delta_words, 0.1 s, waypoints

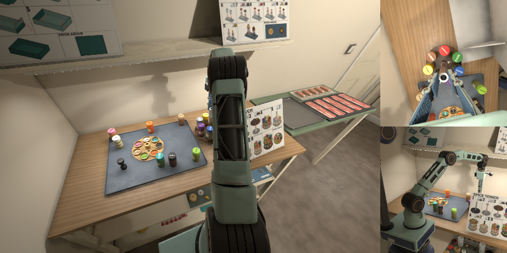R 128 501 703, 0 100 0, 43 0 -90, 27. Base. Head -20 43. Camera 1577, 0 68 74, 100 0 0

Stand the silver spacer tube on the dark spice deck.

R down 37 tipright 1 close 9 B500499500 E504501
